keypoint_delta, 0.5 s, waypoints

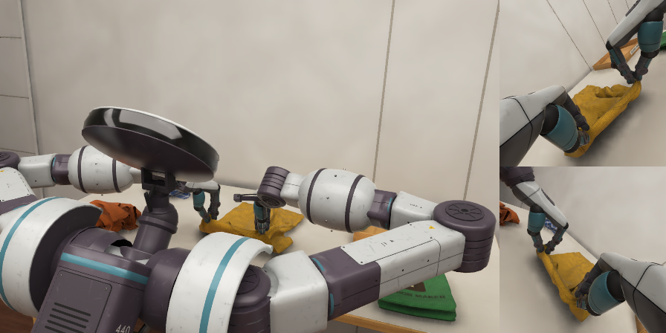R 50 578 1255, -1 97 24, -3 -24 97, 0, tips 21 49 154, 32 63 155, 6 61 153. L -112 589 1350, 17 97 17, -71 24 -66, 0, tips 21 -45 153, 29 -64 155, 6 -60 154. Base. Camera 1487, 1 30 96, 100 -3 0

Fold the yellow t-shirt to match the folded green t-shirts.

R478548454499503485497505486t502520493i497484494m500497499 L483541456488502488490504487t503481494i500514494m501506497 B500500500
